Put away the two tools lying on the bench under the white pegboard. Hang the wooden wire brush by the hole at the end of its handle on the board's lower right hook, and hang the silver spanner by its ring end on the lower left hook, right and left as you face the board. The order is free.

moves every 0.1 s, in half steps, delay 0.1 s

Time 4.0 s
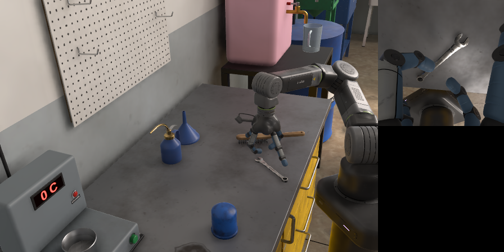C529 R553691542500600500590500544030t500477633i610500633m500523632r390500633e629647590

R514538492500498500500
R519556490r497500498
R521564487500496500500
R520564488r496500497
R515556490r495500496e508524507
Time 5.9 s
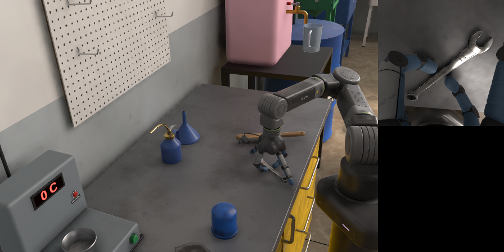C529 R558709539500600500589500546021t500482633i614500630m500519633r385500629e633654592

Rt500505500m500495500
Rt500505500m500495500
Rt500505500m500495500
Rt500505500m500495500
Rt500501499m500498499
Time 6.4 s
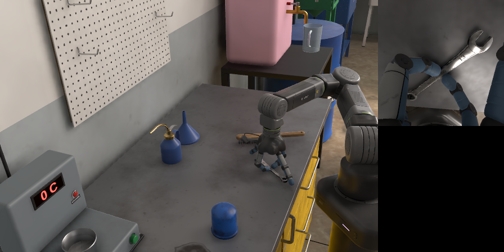C529 R558709539500600500589500546008t500488633i614500630m500513633r385500629e633654592

Rt500503497i499500500m500495496r502500502
Ri497500503m500494495r505500504
Rt500505497i496500503m500493495r506500505
Ri496500503m500492495r506500505
Ri496500503r506500505
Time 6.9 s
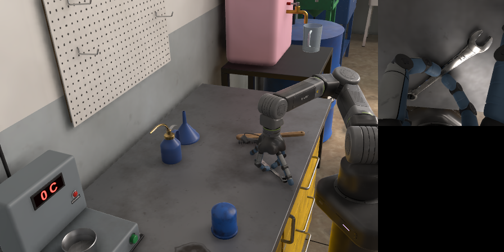C529 R558709539500600500589500546008t500489633i610500633m500513633r389500633e633654592

Rt500506496i493500505m500491494r506500505
Rm500490494r507500505
Ri493500504r504500503
Ri493500504r504500503
R500500500
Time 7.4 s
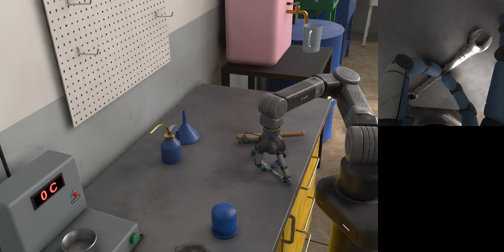C529 R558709539500600500589500546008t500489633i604500637m500512633r395500637e633654592

R500498500i493500504m500490493
R500488500
R500476500i493500504r503500502
R497454496500504500500i493500504
R494430494497512501500i493500503
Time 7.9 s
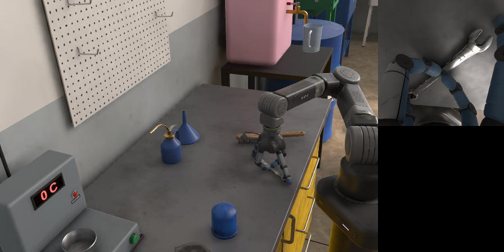C529 R558708539500600500589500546008t500489633i598500641m500512633r398500639e633653592

R483404486495524502500i494500503r501500500
R473384478491538504500e476450485
R456374469487548507500r502500501
R443372462483554509500r505500503
R428376456480556512500
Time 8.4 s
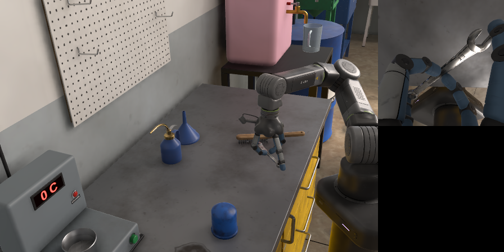C529 R554689536497600496596504529008t500489633i592500644m500512633r400500640e629644589

R415382455479556513500
R405388457479554518500
R396396461479552521500
R389402466480550523500
R383406472482550524500
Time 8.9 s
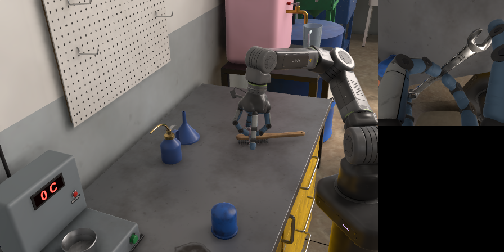C529 R536664527483598486598515489008t500489633i593500644m500512633r401500641e620631583

R377410478483548527500
R375412483484548528500
R371414493485546531500
R372416500489546533500
R369418510490546534500
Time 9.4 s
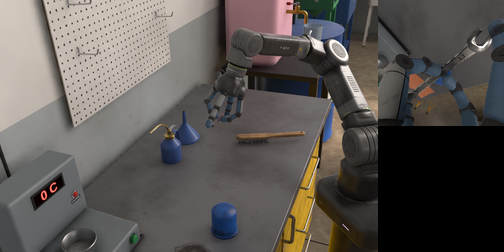C529 R510645523461591484584528454008t500489633i593500644m500512633r401500641e610620573

R369418517492546535500
R369418526495544538500
R371418531497544539500
R373418539500544541500
R376418546503546540500
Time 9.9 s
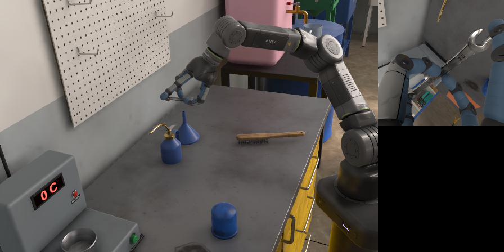C529 R483628527437578496556542429008t500489633i593500644m500512633r401500641e601613562

R381416553504546541500
R385414559508546543500e439492437
R394416563511546543500
R407422560512542541500
R426436551511536534500
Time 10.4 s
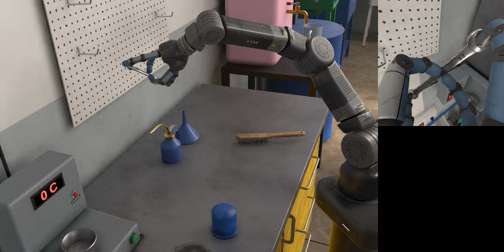C529 R458610539420557522517555419008t500489633i593500644m500512633r401500641e589610549

R448454540510526524500
R468474525507518516500
hold
R493496505
R498500503
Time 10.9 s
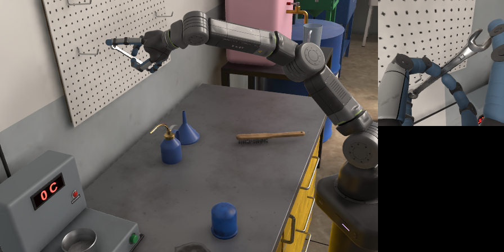C529 R447600547418541539493561421008t500489633i593500644m500512633r402500641e581611541

hold
hold
hold
R498500499
R491500500
R483500497500498500500
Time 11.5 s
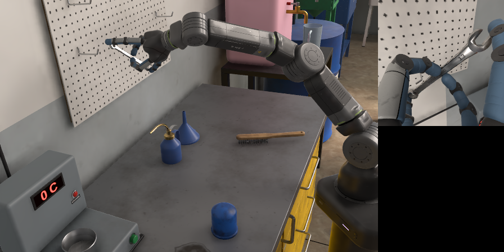C529 R447600548418541540492561421008t500489633i593500644m500512633r402500641e580611541

R470500497
R461500497497496501500
R456504496
R462506499
R470508501m499490492
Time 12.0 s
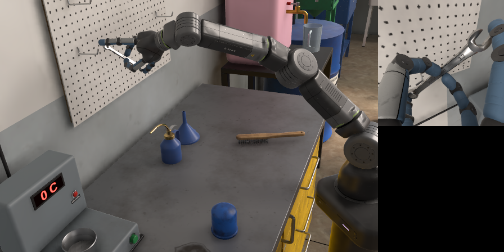C529 R441600547417541538493560421008t500489633i593500644m500512633r402500641e574615537

R479508504
R484508507
R487506507
R487506507
R488506505
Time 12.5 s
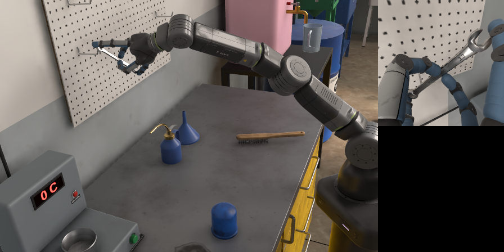C529 R436602548417541538493560420008t500489633i593500644m500512633r402500641e569619534

R491506504
R492508502
R494510503
R495512502500502500500
R496514500500506500500
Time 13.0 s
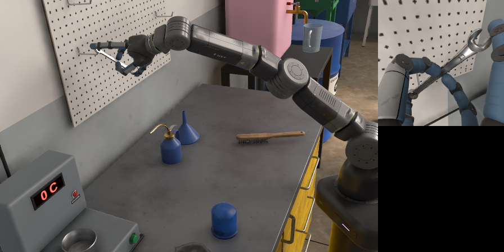C529 R434603549417541538493560421008t500489633i593500644m500512633r402500641e567620533

R497512498500510500500
R496512495500512500500
R495512497501514503500
R491516495499516511500
R487518495499518518500
